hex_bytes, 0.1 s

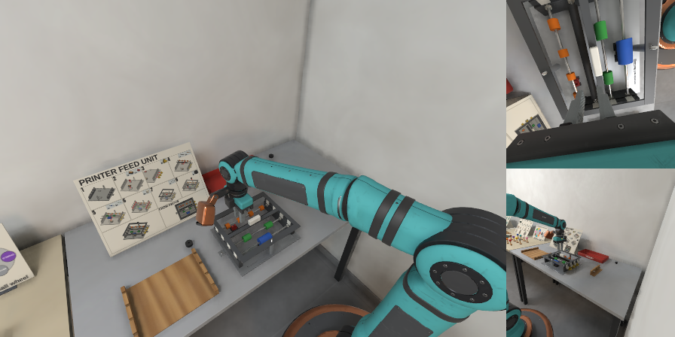R -57 674 593, 1 100 0, 57 0 -82, 23. Camera 793, -1 61 79, 100 1 0

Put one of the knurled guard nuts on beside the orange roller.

6C276D846800800800A3D
